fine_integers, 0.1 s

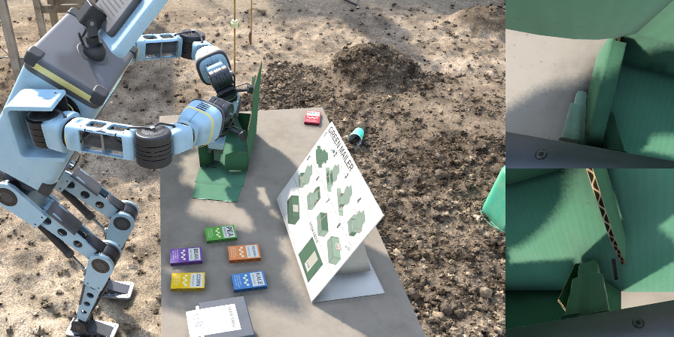R 506 -1 833, -9 23 -97, 2 -97 -23, 0. L 552 204 818, 33 2 -95, 1 -100 -2, 10. Base. Camera 817 -1610 1948, -10 81 -58, 99 13 1
50570,-69,83251,-29042,-455,1210,0,55203,20366,81771,-30803,-162,-5167,991,0,0,0

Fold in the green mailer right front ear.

49163,1593,82827,-29479,-461,1512,113,55348,20216,80260,-30523,-252,-5267,776,-4,8,2
